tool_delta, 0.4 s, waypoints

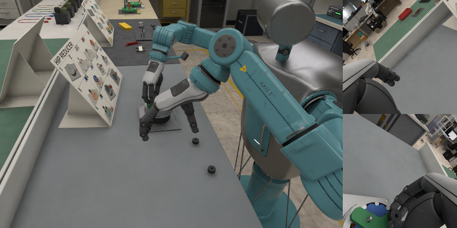R -52 459 729, 0 100 1, -46 1 -89, 15, tips 14 31 124, 24 61 125, 6 61 125. L 9 349 417, -1 100 0, 99 1 17, 96, tips 15 12 123, 21 -106 124, 4 -106 125. Base. Camera 1409, 2 58 81, 100 -3 0

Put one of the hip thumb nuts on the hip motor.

R500500501500501599485t503509498i499494498m500495498 L500500500 B500500500
